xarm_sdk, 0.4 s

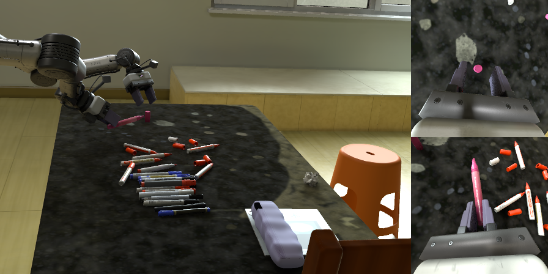R 556 -6 74, 79 16 -60, 42 -84 33, 15. L 681 233 79, 36 -54 -76, -83 -56 0, 48. Base. Camera 499 -1872 654, 18 93 -32, 98 -17 6
right.set_servo_cartesian([556.4, -5.6, 74.3, 150.7, -46.9, 49.1])
right.set_gripper_position(132)
left.set_servo_cartesian([681.5, 233.3, 79.1, 179.9, -40.1, -56.0])
left.set_gripper_position(434)
base.move(0.0, 0.0, 0.0)

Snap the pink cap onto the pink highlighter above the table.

right.set_servo_cartesian([546.0, 29.6, 83.8, 124.9, -43.3, 67.7])
right.set_gripper_position(0)
left.set_servo_cartesian([681.5, 233.0, 78.9, 179.8, -40.2, -56.0])
